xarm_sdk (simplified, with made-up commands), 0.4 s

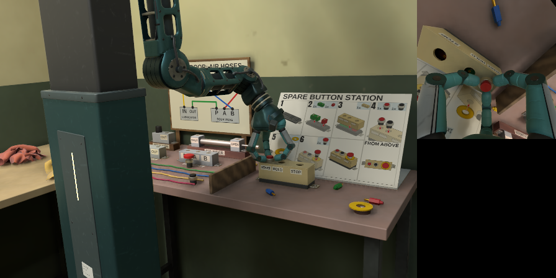R 364 -84 57, 1 -1 -100, -26 96 -1, 27, tips 0 -22 135, 18 11 135, -19 11 136. Base. Camera -522 -747 366, 68 70 -21, 71 -71 -6
arm.set_servo_cartesian([363.5, -84.2, 57.4, -179.3, 0.7, -164.7])
arm.set_gripper_position(156)
arm.move_thumb(0.0, -22.5, 134.9)
arm.move_index(18.4, 10.6, 135.3)
arm.move_middle(-19.0, 11.0, 135.6)
base.move(0.0, 0.0, 0.0)

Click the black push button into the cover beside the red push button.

arm.set_servo_cartesian([347.1, -67.2, 76.7, -179.3, 0.7, -164.7])
arm.set_gripper_position(168)
arm.move_thumb(0.0, -23.5, 135.9)
arm.move_index(19.6, 11.2, 136.1)
arm.move_middle(-19.7, 11.8, 136.3)
